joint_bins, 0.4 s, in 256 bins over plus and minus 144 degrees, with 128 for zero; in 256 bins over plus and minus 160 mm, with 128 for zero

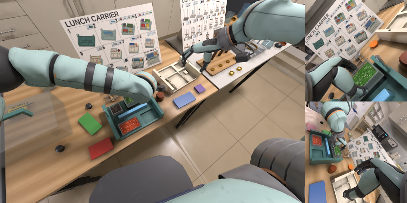R joints 121 106 -106 125 125 -52 1, 451 -281 212, 0 0 -100, 67 74 0, 56, tips 12 5 105, 18 73 106, 3 73 105. L joints 107 22 -94 103 92 -107 158, 471 -53 69, 0 0 -100, -97 -25 0, 47, tips 13 -9 105, 17 -68 105, 3 -68 105. Torso joints 169. Base. Camera 182 -25 506, 47 -19 -86, -28 -96 6

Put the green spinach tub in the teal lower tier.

128 128 128 128 128 128 128 175 128 128 128 128 128 128 128 128 128 128 127 127 127 128 127 128 102 128 128 128 128 128 128 128 128 128 128 128 128 128
